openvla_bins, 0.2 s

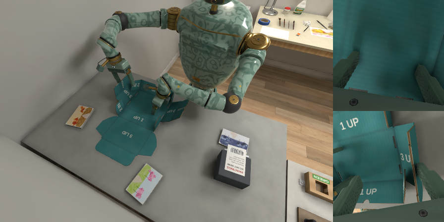R -214 -151 826, 20 69 70, -87 -20 45, 87. L -50 -24 879, -24 49 84, 44 -72 54, 90. Base. Camera 707, 0 -60 -80

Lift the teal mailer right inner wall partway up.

159 140 117 144 112 140 182 128 128 128 128 128 128 208 128 128 128
